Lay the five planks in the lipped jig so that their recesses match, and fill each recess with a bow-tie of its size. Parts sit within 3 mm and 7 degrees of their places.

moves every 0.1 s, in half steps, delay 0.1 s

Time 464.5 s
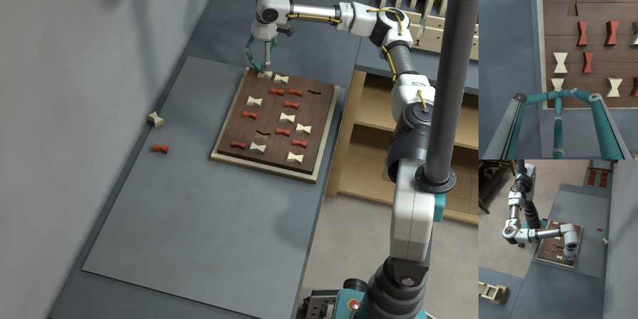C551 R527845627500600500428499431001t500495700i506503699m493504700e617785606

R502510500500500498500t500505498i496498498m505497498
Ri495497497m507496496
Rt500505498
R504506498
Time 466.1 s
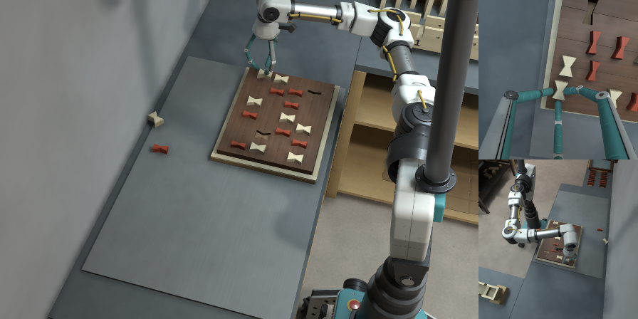C551 R529844628501600499450500413026t500481699i517510699m483510699e618785606

R510496500500458500500
R506496498500474500500
R504498498500488500500
hold
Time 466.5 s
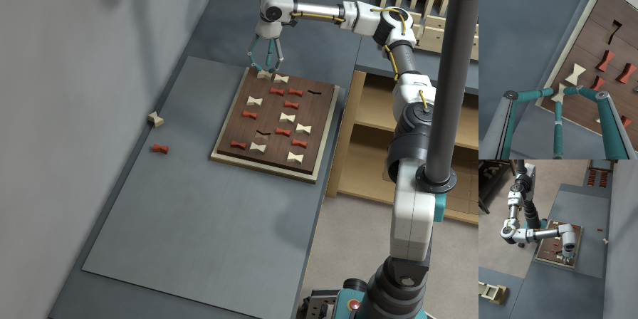C551 R531844628501600499472500404026t500481699i517510699m483510699e619784606

hold
hold
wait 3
R502498496
R502502498
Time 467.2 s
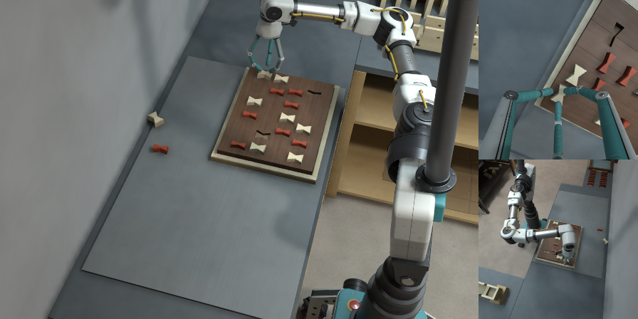C551 R531844628501600499473500404026t500481699i517510699m483510699e619784606

R500510498
R500518498
R500524498
R502530496
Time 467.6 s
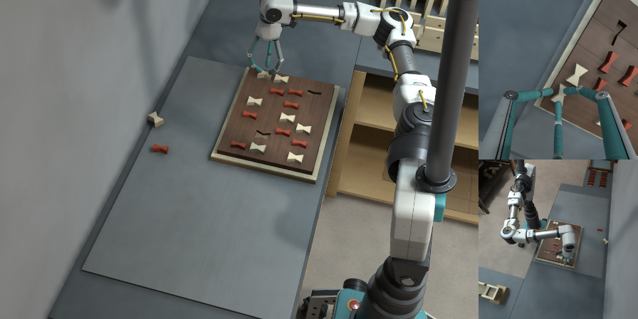C551 R530846628500600499473499404025t500481699i517509699m485509697e620785606

R502538498m498501502
R502544500i500501501m498502503
R502542502i501501502m498502503
R504542502i502502503m497503504
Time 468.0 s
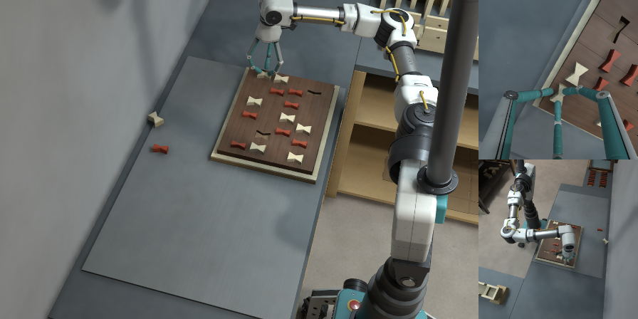C551 R530847628499600499474499404023t500481699i515508697m485508697e619785606

Ri502503504
Ri503504505m496505505
Ri504505506m495505506
Ri505506506m494506506
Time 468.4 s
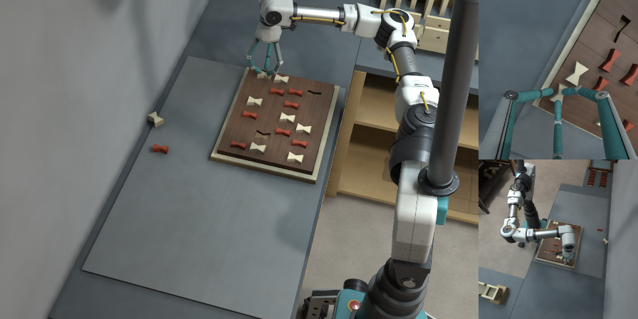C551 R530848627499600499474499404021t500481699i514507696m486507697e619785606

Ri506506506m493506506
Ri507506506m493507506
Ri509507506m492507506
R504542502t500498500i511508506m490508506
R504538502i512508506m489509506
R504530500t500497500i515509506m487509506
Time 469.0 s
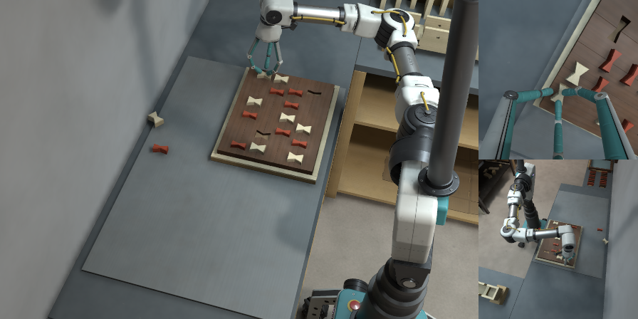C551 R530847628499600499473499404021t500480699i513508698m486508698e619785606

R506512500t500497500i517510506m484510506
R504490498i519510506m483510506
R498474492502500498500i520510506m481510506
R484464482502498500500i516507503
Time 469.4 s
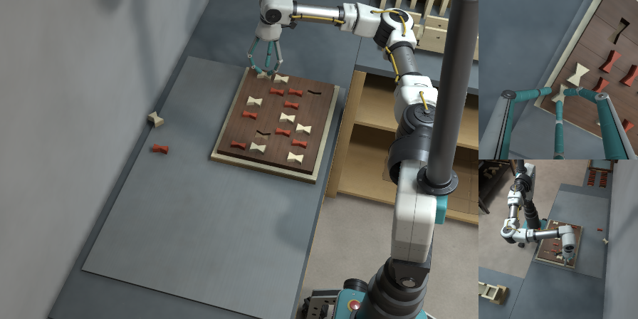C551 R530846629500600499473499404031t500477699i518513701m483512701e619785606

R459466469504498504500i497497498m499499499
R435474453504496508500i490493496m509494496
R409490438504494510500i489493496m510493495e440492495
R391496428504494512500
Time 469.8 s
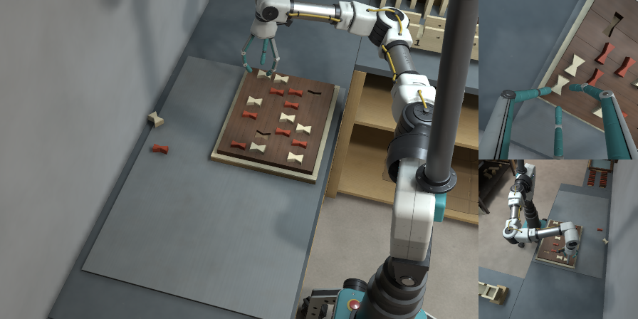C551 R524842625498600500474500403044t500476699i526515702m473516703e615784606

R383496424504494512500m503498499
R378496422504494512500
R378498422504494514500
R378500422504494514500
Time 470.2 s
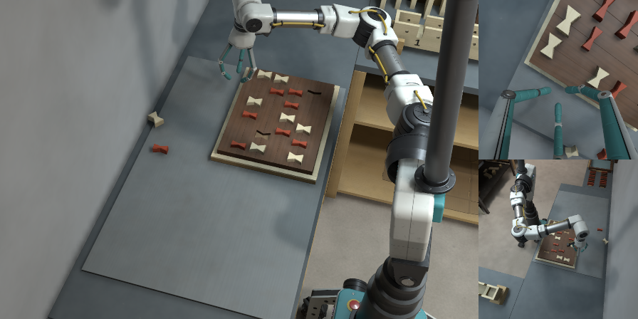C551 R504841613492600503478501402035t500476699i521512699m479512700e601783604

R378500422504494514500e407500470
R376498422504494514500e405498464
R376498422506494514500e403498458
R378498422506494514500
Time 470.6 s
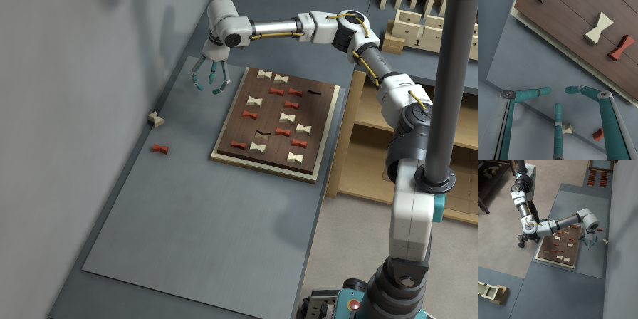C551 R482842600484599505482502402034t500476699i521512699m480512700e585783599

R381500424506494514500
R383500426504494514500
R397502434504496512500
R415508446504496510500
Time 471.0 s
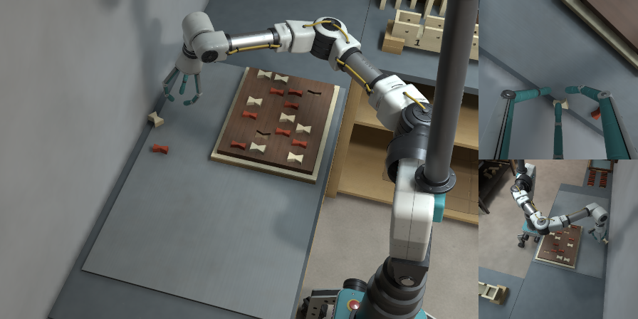C551 R460842587476597507485503401034t500476699i521512699m480512700e568783590

R443520461
R468530479502498506500
R488536490e492516494
R498534496
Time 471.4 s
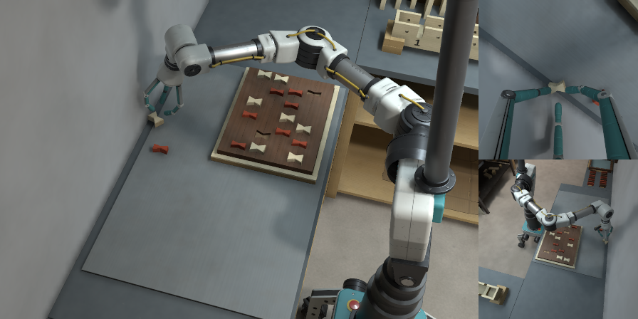C551 R447845580472596508487504401034t500476699i521512699m480512700e559786583

R502526498
R502516498
R502506498
hold
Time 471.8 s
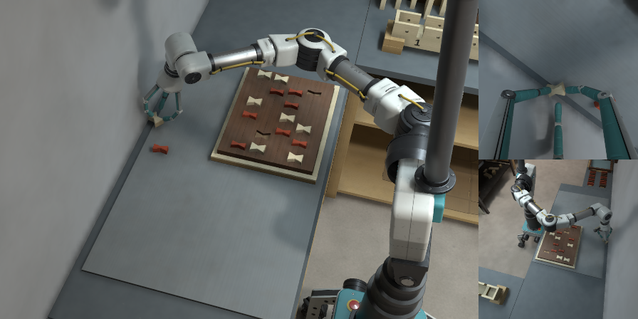C551 R447850580471595508487504401034t500476699i521512699m480512700e559787583

hold
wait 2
R502498496500502500500
R500498496498506500500
R498500498498510500500
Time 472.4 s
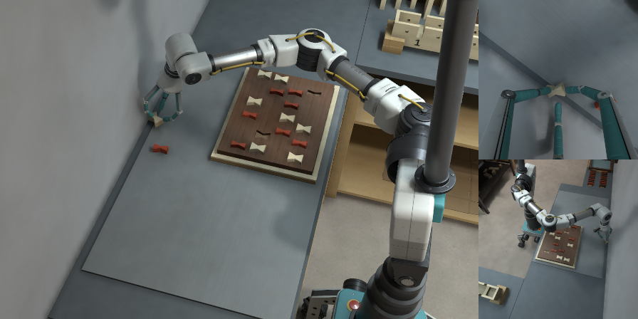C551 R447850580471595508486504401034t500476699i521512699m480512700e560787583

R496506498496512500500
R496516500
R496526498
R498532500
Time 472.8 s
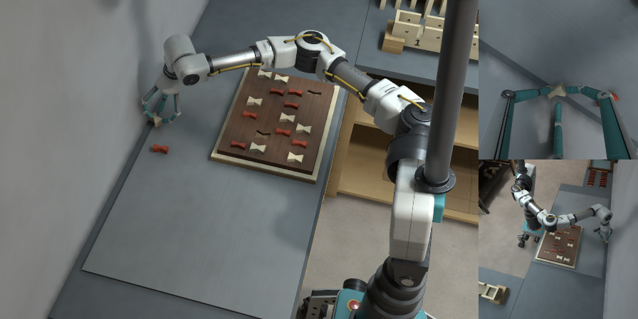C551 R446852580472596508480502402034t500476699i521512699m480512700e559788582

R498532498t500502500i498499500m503498500
R500522500t500504500i496498500m505497500
R500512498t500504500i496498500
Rt500504500i496498500m505497500
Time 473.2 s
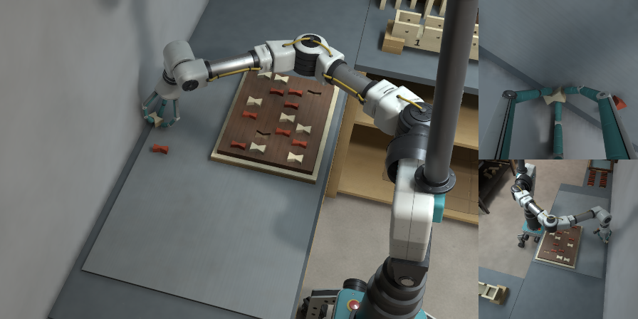C551 R445858580472596508480502402027t500479699i518510699m483510700e558791582

R502502498t500504500i496498500m505497500
Rt500504500i496498500m505497500
Rt500499500i499500500m501499499
Rt500503499i495497498m506496497
Rt500508497i490494496m512493495
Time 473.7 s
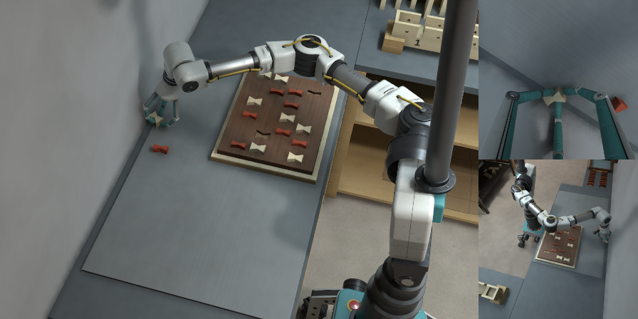C551 R445858580472596508480502402020t500483699i515509700m487508700e558791582

Rt500511497i487492495m515492495
Rt500510497
Rm513492495
hold
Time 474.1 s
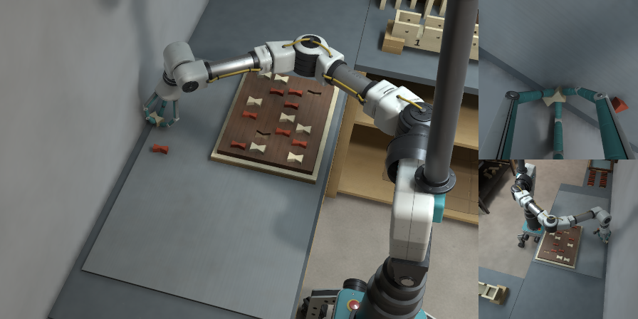C551 R445859580472596508480502402018t500484699i514508699m488507699e558791582

hold
R502494498
R504490498
R510484494
R518478490
R530478481
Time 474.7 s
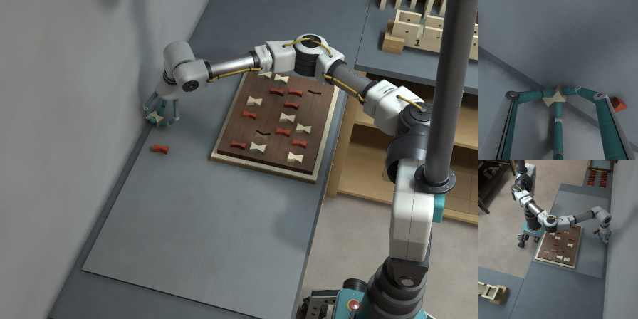C551 R446858580472596508480502402017t500484699i514508699m488507699e558791582

R542482477
R551488469e537494529
R557494469
R557496467
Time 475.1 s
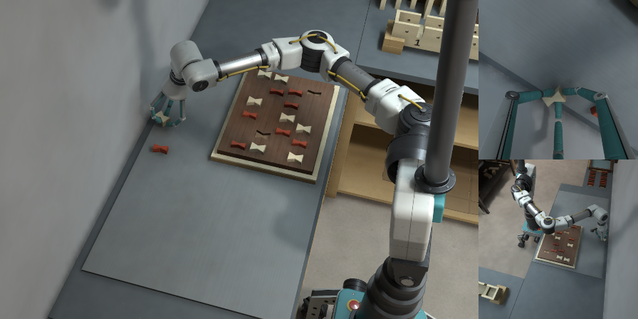C551 R452855577472596508480503402017t500484699i514508699m488507699e563790586

R555498469
R544498475
R532500481
R518506488
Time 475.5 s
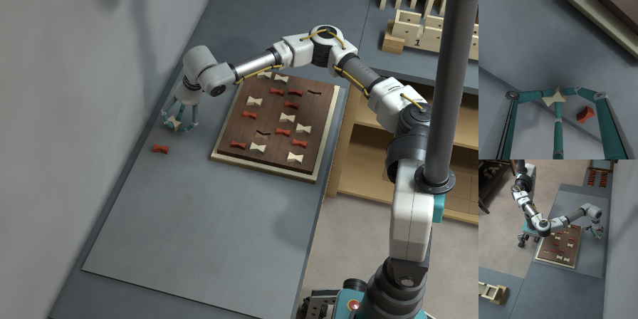C551 R461855571471595508480502402017t500484699i514508699m488507699e571790592

R510512494
R504516496
R502514498t500507498i490495497m509493496
Rt500502499i497498499m503498499
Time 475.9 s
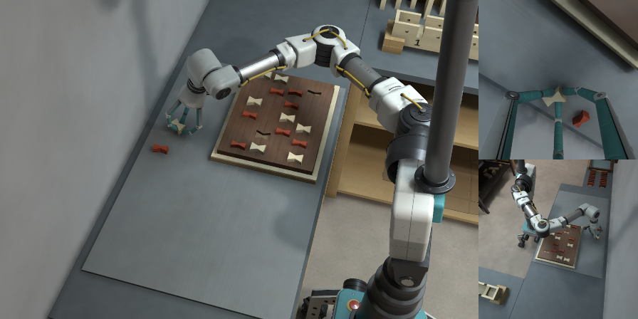C551 R463857570472596508480502402018t500484699i514508699m488507699e572791592

R502502498t500499500i501500500m500501500
Rt500499500i501501500m499501500
Rt500498500i501501500m498501500
Rt500498500i502501500m498501500
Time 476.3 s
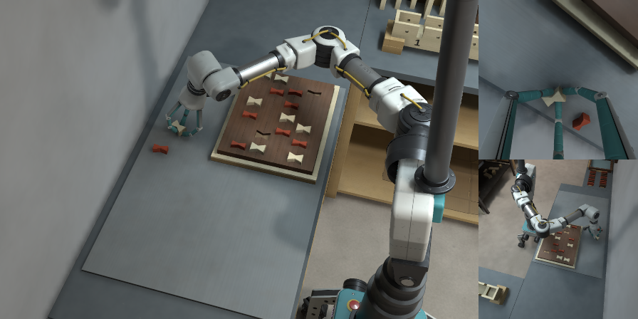C551 R463858571472596508480502402021t500482699i515508699m487508700e572791592

Rt500495500i505503500m494503500
Rt500494500i506503500m492504500
hold
Rt500498501i503502501
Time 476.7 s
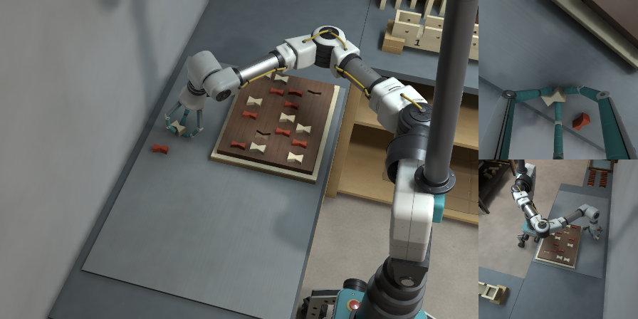C551 R463858571472596508480502402032t500477699i519511699m481511700e572791592

hold
Ri502502501
Ri503502501
hold
R500496496
R500488496
R502478498i504503501
R502466498i502502500
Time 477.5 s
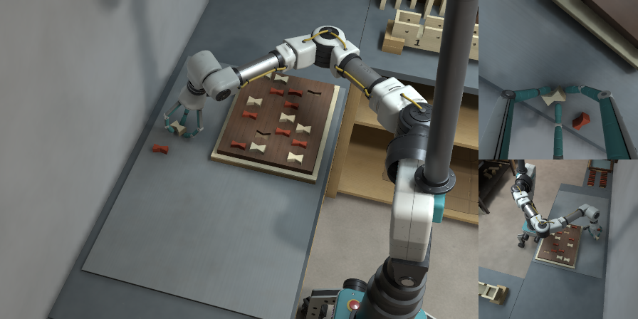C551 R463858570472596508480502402038t500475700i522513700m478513700e571791592

R502462498i499500499
R502468498i498499499
R500478498
Ri499499500
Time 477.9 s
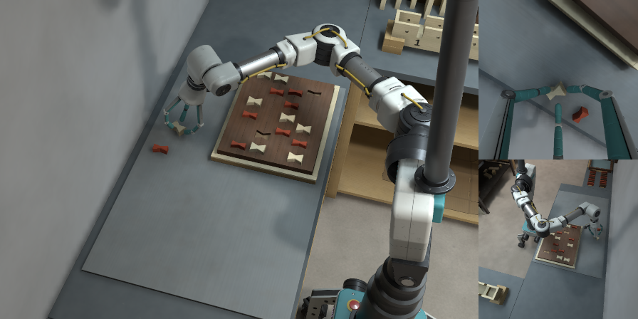C551 R463853570472596508480502402039t500475700i523514699m478513700e571789592

hold
hold
R502496498
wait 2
R502494498
R502492496
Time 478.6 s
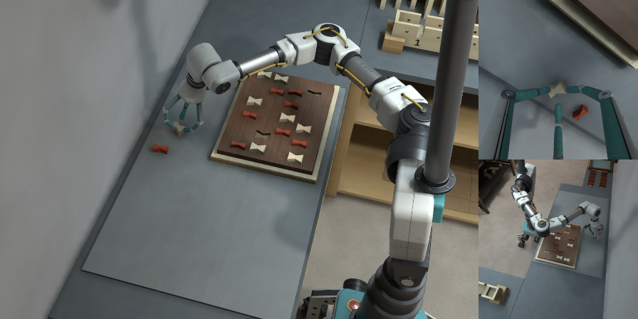C551 R463851571472596508480502402038t500475700i522513699m478513700e571789592

R502490498500502498500
R500488498498502494500
R498488500496504486500
R496492502494504480500
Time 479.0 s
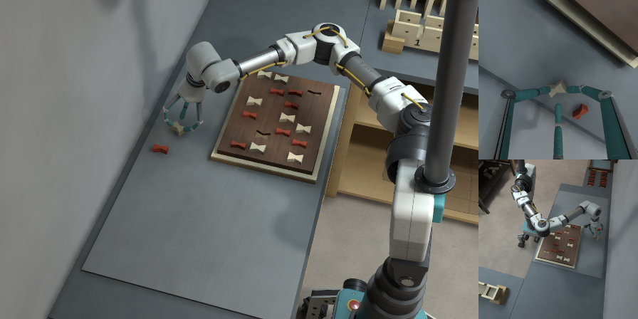C551 R463850570473596508480502402038t500475700i522513699m478513700e571788591

R496494502491506472500e445482461
R494496502491506468500
R496496500491506470500
R498500498494504476500
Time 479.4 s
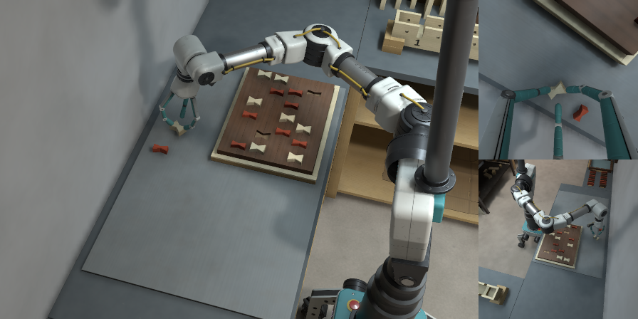C551 R463850571488599504477501403038t500475700i522513699m478513700e563785586

R500502500496502484500
R500502500498502492500
hold
hold
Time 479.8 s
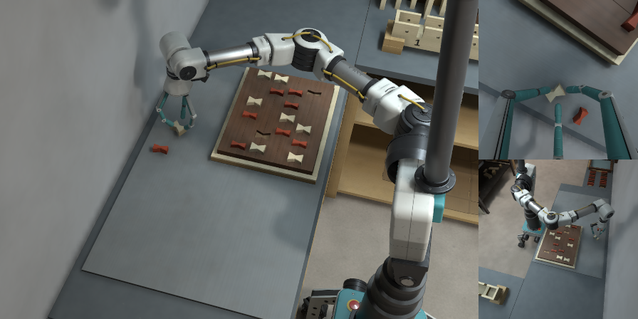C551 R463851571499600500475500403038t500475700i522513699m478513700e556784580

R502498498
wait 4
R502498498
R502500498500498498500
R502508498
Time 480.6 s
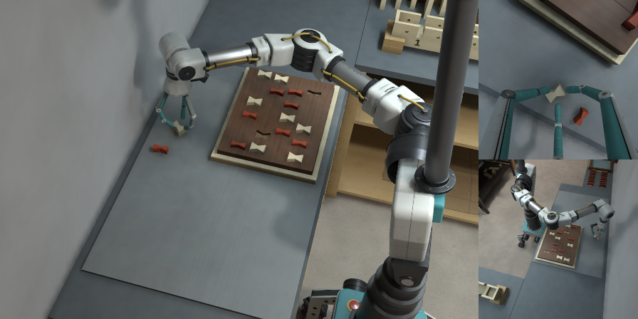C551 R463851571500600500475500403038t500475700i522513699m478513700e556785580

R502518498
R502526498
R502530498502500500500t500504500i498499500m503498500
R502524496t500506500i496498500m505497500
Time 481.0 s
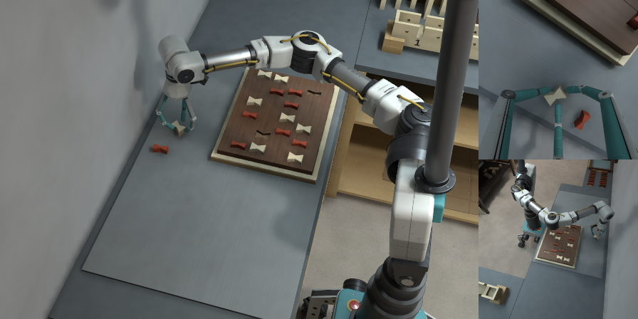C551 R463855571501600500476500403038t500475700i522513699m478513700e555786580

R502514496t500506500i496498500
Rt500506500i496498500m505497500
R502500498t500506500i496497500m505497500
Rt500506500i496497500m505497500
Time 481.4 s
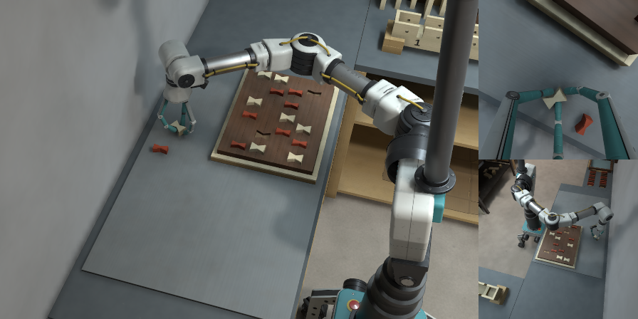C551 R463857571501600501476501403023t500484700i517510699m484509700e555788580

R502498498t500506500i496498500m505497500
Rt500503499i498499499m503498499
Rt500506497i493496497m508495496
R502492498t500510495i488492495m513492494
R502482498t500512496i486492495m515491494
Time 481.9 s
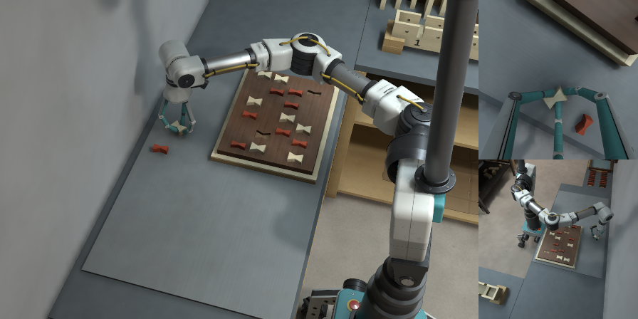C551 R463858571501600501476501403018t500487699i515509699m487508699e555788580

R502458498
R502438496t500511497e496470496
R510424494500498500500
R524424494500494500500
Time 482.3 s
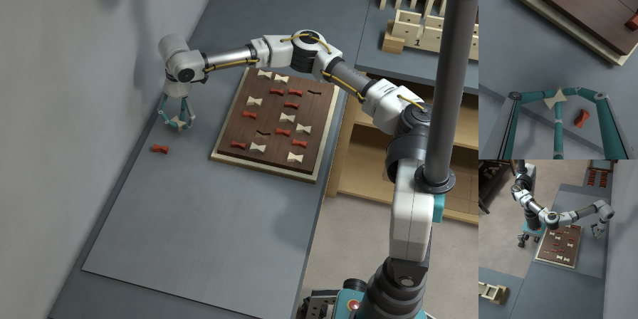C551 R464849571500600501476501403017t500487699i514509699m487508699e555783580

R554440489500488500500
R584460486500482500500
R616480480500476500500e589500566
R636490477500472498500e605502570
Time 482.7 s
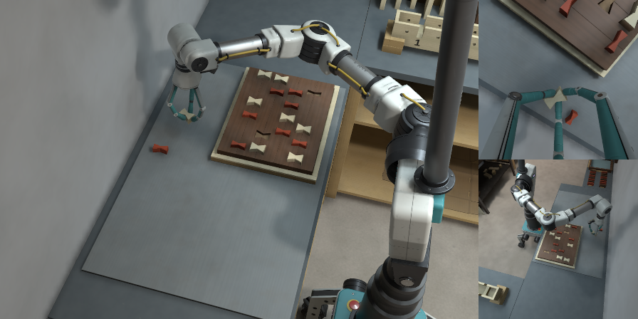C551 R473841570500600501483501401017t500487699i514509699m487508699e561781585

R648496473498470498500e611504566
R652498473498468498500e615508560
R652498473498468498500e617510552
R652496473500468498500e613506542
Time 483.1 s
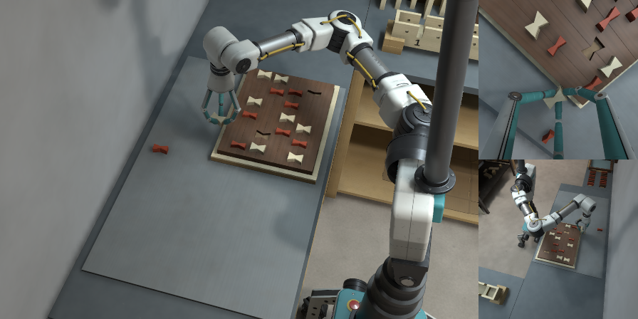C551 R501841565499600501504501400017t500487699i514509699m487508699e586782599

R646496473500470496500e609506534
R632500473500472496500e601502526
R604508480498478496500e582506518
R574514485498484498500
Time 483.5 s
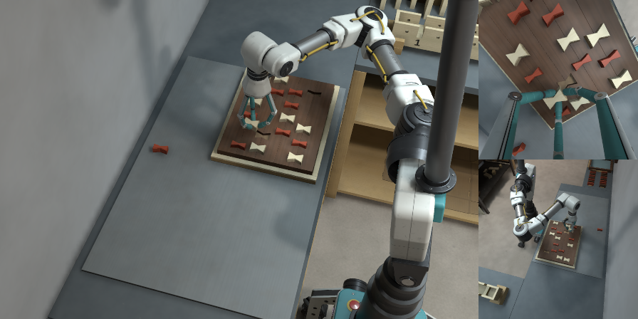C551 R522841562500600501519501402017t500487699i514509699m487508699e600782603

R540520491498490498500m514490494
R518522494
R506518496
R502512498
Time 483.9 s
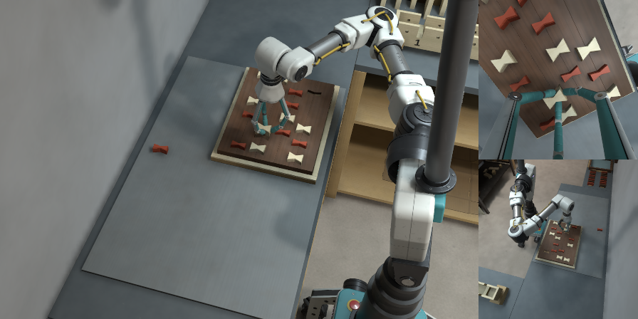C551 R529845560501600500525500403017t500487699i514509699m487508699e608783605

hold
R500500498
hold
hold
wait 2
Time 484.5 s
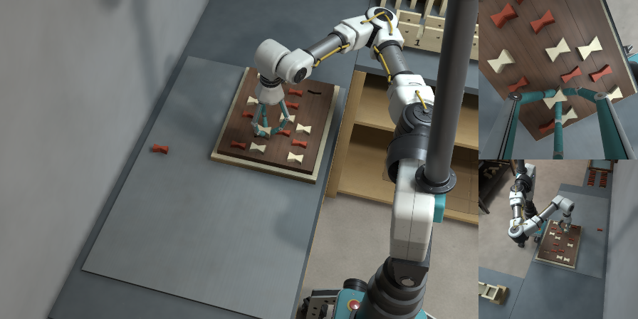C551 R529846560501600500525500403017t500487699i514509699m487508699e608784605

hold
R500498498500502500500
R498500496
R498506496500504498500
R500512496
R500514498
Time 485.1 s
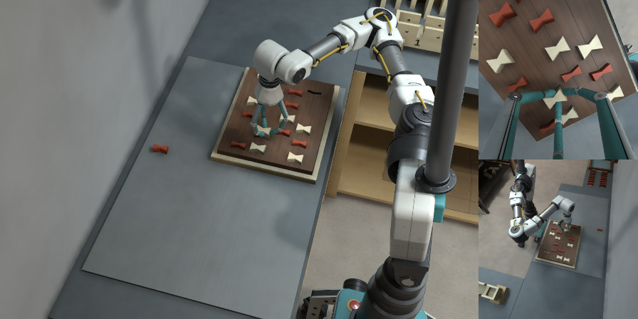C551 R529847560501600500523500403017t500487699i514509699m487508699e608784605

R502510498
hold
hold
R500502498
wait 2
Rt500505499i493496498m506495498
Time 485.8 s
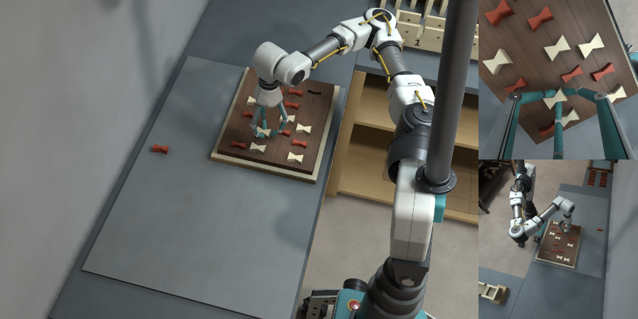C551 R529849560502600500523500403017t500487699i514509699m487508699e607785605

Rt500500501i499500500m500500501
Rt500499500i501500500m499500500
Rt500499500i501501500m499501500
Rt500498499i502501500m498501499
Rt500498500
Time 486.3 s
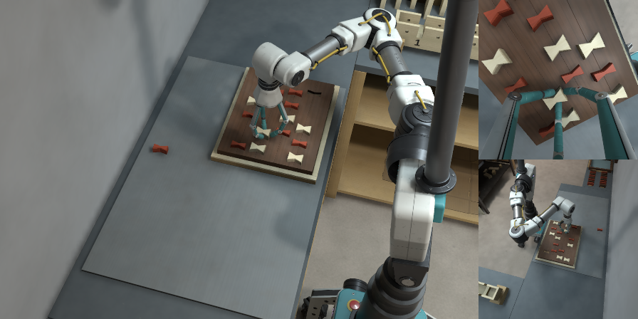C551 R529849560502600500523499403021t500486700i516510699m486509700e607785605

hold
Rt500497500
R502494498i499499500
R502490498t500498500
R502482498500502502500m499500501
